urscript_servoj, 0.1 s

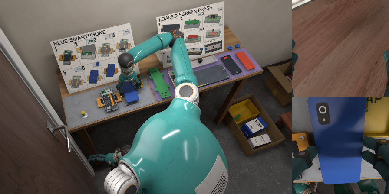R joints 115 75 -63 128 -76 96 21, 411 -171 848, -1 -2 -100, -51 -86 2, 66, tips 0 -43 146, 12 40 147, -12 40 147. L joints 7 2 -35 132 -59 -96 35, 313 204 594, 47 53 -71, -80 -8 -59, 126, tips 0 75 145, 12 -74 147, -12 -74 147. Torso joints 303. Base. Camera -115 340 1903, 34 -42 -84, -77 -63 1
servoj([2.0131, 1.3135, -1.1063, 2.2290, -1.3296, 1.6672, 0.3699]) # right
rq_move(121) # right
set_thumb([0.000, -0.043, 0.146]) # right
set_index([0.012, 0.040, 0.147]) # right
set_middle([-0.012, 0.040, 0.147]) # right
servoj([0.1273, 0.0286, -0.6191, 2.2994, -1.0311, -1.6725, 0.6088]) # left
rq_move(0) # left
set_thumb([0.000, 0.075, 0.145]) # left
set_index([0.012, -0.074, 0.147]) # left
set_middle([-0.012, -0.074, 0.147]) # left
set_torso([0.303])
set_base([0.000, 0.000, 0.0000])

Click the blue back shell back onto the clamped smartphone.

servoj([2.0717, 1.1369, -1.1548, 2.0946, -1.3667, 1.6762, 0.4138]) # right
rq_move(150) # right
set_thumb([0.000, -0.040, 0.146]) # right
set_index([0.012, 0.038, 0.146]) # right
set_middle([-0.012, 0.038, 0.147]) # right
servoj([0.1272, 0.0290, -0.6192, 2.3014, -1.0306, -1.6724, 0.6079]) # left
set_base([0.000, 0.000, 0.0001])
